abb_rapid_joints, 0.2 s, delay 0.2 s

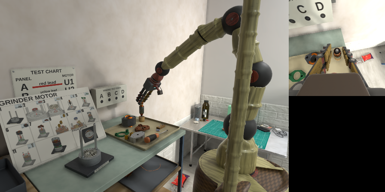R joints -7 -8 20 113 -15 15 20, 625 50 153, 64 0 -77, 0 -100 0, 37. Torso joints 61. Camera -244 781 440, 74 -64 -22, -65 -76 0
MoveAbsJ [-6.6,-7.7,19.7,113.5,-15.4,15.5,20.2], vmax, fine, tool0;
g_MoveTo 36.8;
Set_torso [61.3];

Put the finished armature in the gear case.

MoveAbsJ [-6.7,-7.7,19.8,113.4,-15.6,15.5,20.4], vmax, fine, tool0;
g_MoveTo 9.9;
